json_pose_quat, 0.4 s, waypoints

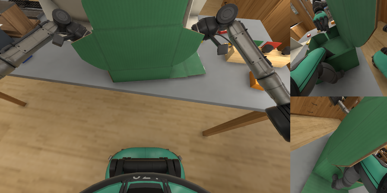R 530 -77 60, 6 30 -95, -6 95 30, 37, tips 14 11 113, 15 82 113, 7 44 74, -10 41 65, -22 39 59. L 525 138 22, -26 -21 -94, -8 98 -19, 8, tips 17 -34 123, 21 -54 125, 4 -59 124, -12 -61 121, -28 -55 109. Base. Head 0 47. Camera 187 0 395, 47 0 -89, 0 -100 0
{"right": {"position": [0.530, -0.077, 0.060], "rotation": [0.036, -0.027, 0.987, 0.152], "gripper": 0.037, "thumb": [0.014, 0.011, 0.113], "index": [0.015, 0.082, 0.113], "middle": [0.007, 0.044, 0.074], "ring": [-0.010, 0.041, 0.065], "little": [-0.022, 0.039, 0.059]}, "left": {"position": [0.525, 0.138, 0.022], "rotation": [0.135, 0.026, -0.985, 0.101], "gripper": 0.008, "thumb": [0.017, -0.034, 0.123], "index": [0.021, -0.054, 0.125], "middle": [0.004, -0.059, 0.124], "ring": [-0.012, -0.061, 0.121], "little": [-0.028, -0.055, 0.109]}, "base": [0.000, 0.000, 0.000], "head": [0.001, 0.819]}

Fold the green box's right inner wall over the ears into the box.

{"right": {"position": [0.572, -0.110, 0.058], "rotation": [0.035, -0.027, 0.987, 0.153], "thumb": [0.015, 0.011, 0.112], "index": [0.015, 0.083, 0.114], "ring": [-0.010, 0.040, 0.066], "little": [-0.021, 0.039, 0.059]}, "left": {"position": [0.524, 0.140, 0.011], "rotation": [0.160, 0.032, -0.981, 0.101], "gripper": 0.000, "thumb": [0.016, -0.041, 0.121], "index": [0.021, -0.049, 0.123], "little": [-0.027, -0.054, 0.109]}, "head": [0.003, 0.818]}
